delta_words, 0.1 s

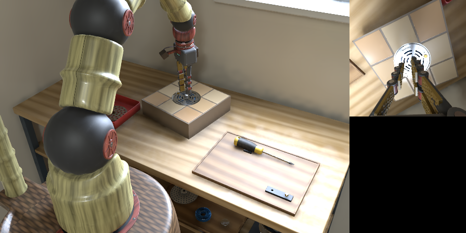R 20 722 1219, 2 100 7, -41 -5 91, 18. Base. Camera 849, -2 57 82, 100 3 0

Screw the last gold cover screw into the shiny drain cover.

R right 37 up 1 near 57 tipaway 5 ccw 5 tipright 3 B500500500
